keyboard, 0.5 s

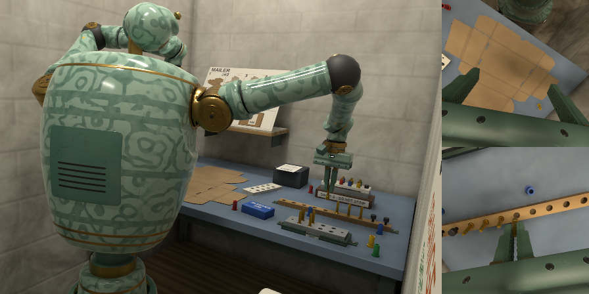R 370 308 1079, -1 100 1, -86 -1 52, 7. L -168 111 1223, 0 100 0, -97 0 23, 110. Base. Camera 1203, 1 18 98, 100 -7 0

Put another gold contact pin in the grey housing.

R> a36 r15 s102 x7
